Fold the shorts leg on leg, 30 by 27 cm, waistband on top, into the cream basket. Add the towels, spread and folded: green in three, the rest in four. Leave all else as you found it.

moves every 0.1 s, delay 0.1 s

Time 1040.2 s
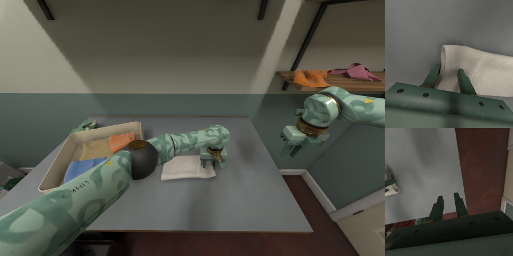C541 R590602325500600500600500500026e629533266 L522642340493600504400493500044e468569297 E500540

L498502500500500500490
L497502500500500500490
L498502500500500500490
R500500500 L499502500500500500490
L499502500500500500490
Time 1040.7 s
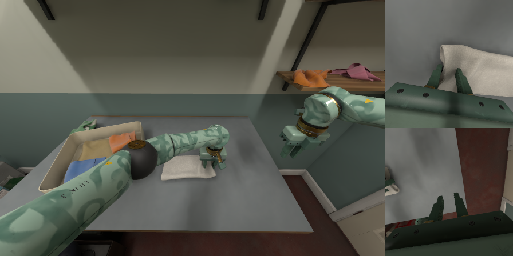C541 R590602325500600500600500500026e629533266 L522642340493600504400493500033e468569298 E500540

hold
hold
L499503500500500499490
L500503500500500499490
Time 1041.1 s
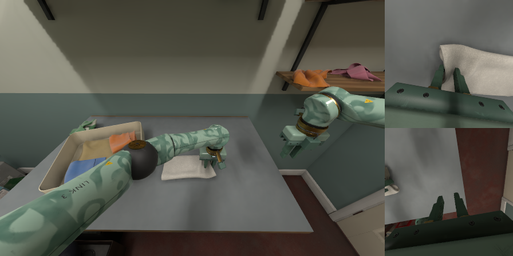C541 R590602325500600500600500500026e630533266 L521642341493600504400493500024e468569298 E500540

L501502499500500499490
L502503499500500499493
L502503499500500499494
L501502499
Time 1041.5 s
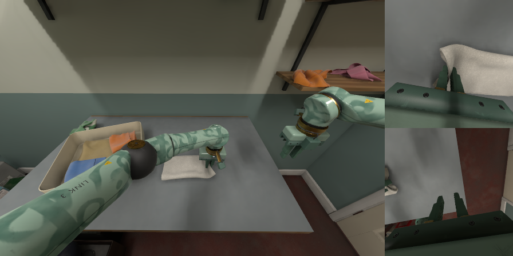C541 R590602325500600500600500500026e629533266 L521642341493600504400493500008e468569298 E500540

hold
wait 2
L500503499
hold
L499502499
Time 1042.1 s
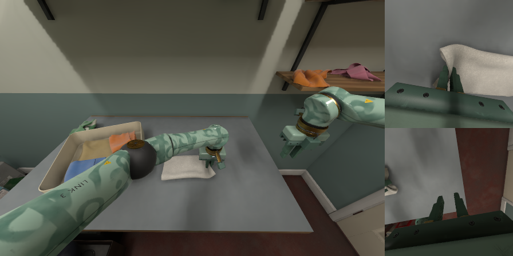C541 R590602325500600500600500500026e629533266 L521642341493600504400493500007e467569298 E500540

hold
L500503500
hold
hold
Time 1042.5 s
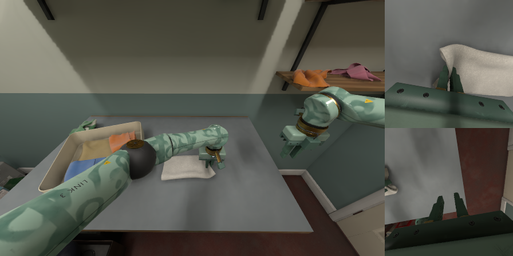C541 R590602325500600500600500500026e629533266 L521642341493600504400493500007e467569298 E500540

hold
L497494499500499501500
L494484499
L491474500499498501500
L488466500499497502500
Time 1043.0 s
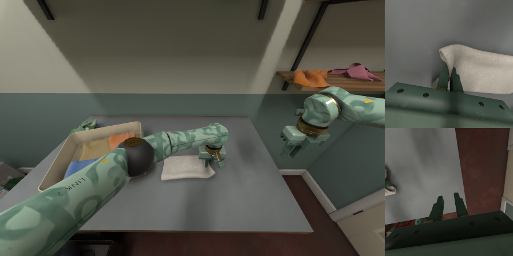C541 R590602325500600500600500500026e629533266 L520639340492600504400492500006e465567299 E500540

L486464500499497502500
L484465500499498502500
L482467499499498501500
L481467499499497500500
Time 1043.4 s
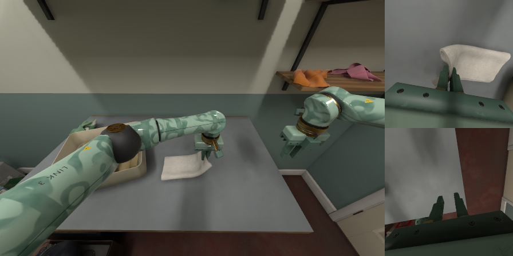C541 R590602325500600500600500500026e629533266 L514624341490599503401490496006e457559303 E500540

L479467499498497499500
L477468500498497499500
L475470500498497499500
L473472499498497499500
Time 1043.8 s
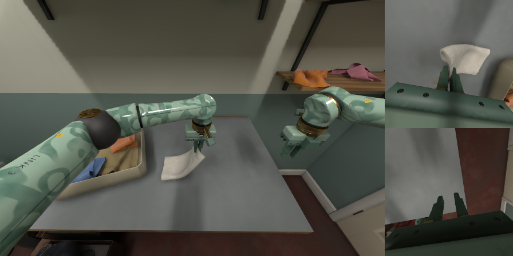C541 R590602325500600500600500500026e629533266 L505611340492600501401492492006e445551306 E500540

L472474499499497498500
L472476500499497497500
L471476501500497496500
L470477501500497496500
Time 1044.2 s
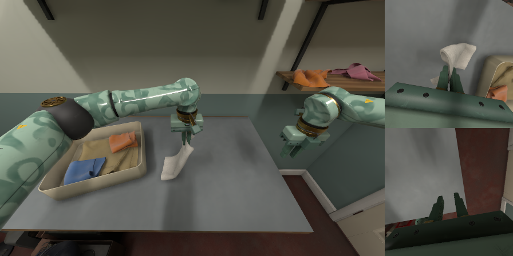C541 R590602325500600500600500500026e629533266 L495601340494600500401494489006e432544306 E500540

L468478501500497496500
L467479501500497495500
L466482502500496495500
L465487502501496495500
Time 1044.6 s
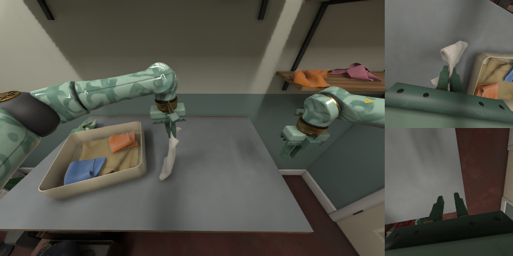C541 R590602325500600500600500500026e629533266 L480590341502600500401502484006e417540302 E500540

L465492502501497495500
L465496502501497495500
L465499502501497494500
L464500503501497494500
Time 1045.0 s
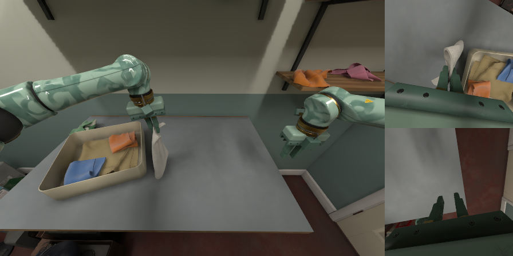C541 R590602325500600500600500500026e629533266 L467586342509600502402509480006e402540296 E500540

L464500503501496494500
L463499503501496494500
L463499502502497494500
L465500501502497494500
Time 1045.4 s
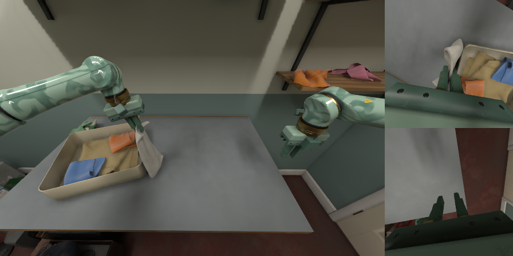C541 R590602325500600500600500500026e629533266 L449586343519598505405520475006e390543287 E500540

L466502499501497495500
L466505497501498495500
L466510496502499495500
L467514495502499495500
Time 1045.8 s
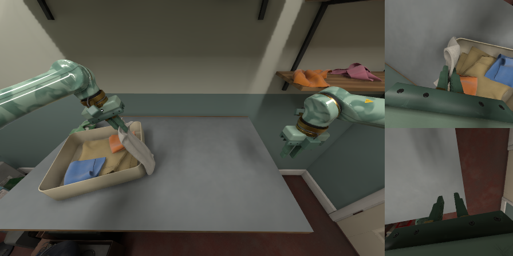C541 R590602325500600500600500500026e629533266 L434587343527596507408528472006e381546278 E500540

L468517495502499495500
L469520495502499496500
L470521494501499497500
L472521493501499497500
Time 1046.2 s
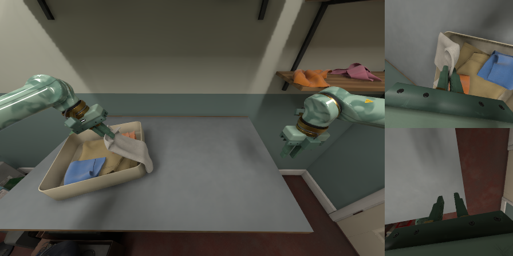C541 R590602325500600500600500500026e629533266 L421594342533594510410535472006e374551268 E500540

L474523493501500497500
L475526493501500498500
L475527494
L475527493500500499500
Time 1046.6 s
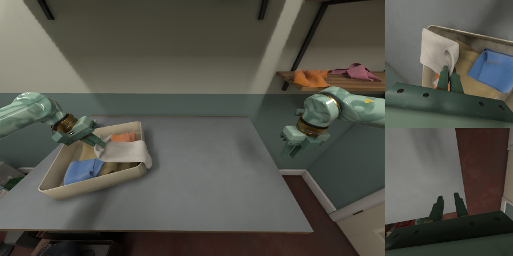C541 R590602325500600500600500500026e629533266 L408606338537592512412539472006e371554261 E500540

L474527493500500500500
L474526492500499502500
L473522492498499506500
L473515492497500509500
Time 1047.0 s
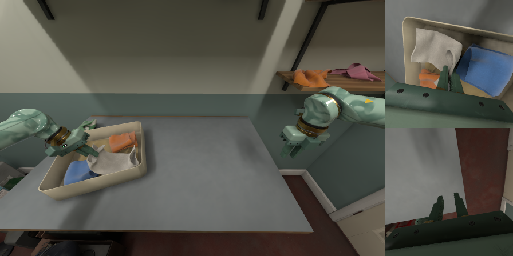C541 R590602325500600500600500500026e630533266 L397618335537592511412539472006e369557257 E500540

L478508493498500509500
L485503495498500507500
L493501497
L498500500
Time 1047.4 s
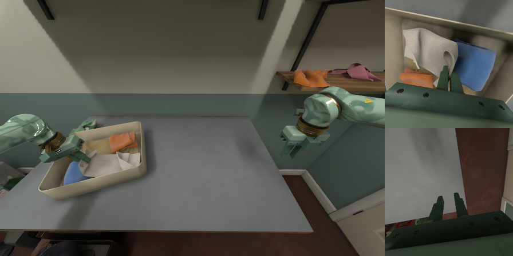C541 R590602325500600500600500500026e629533266 L387622333526596508408527471006e369557257 E500540

L499499500500500501500
L500499500
hold
hold
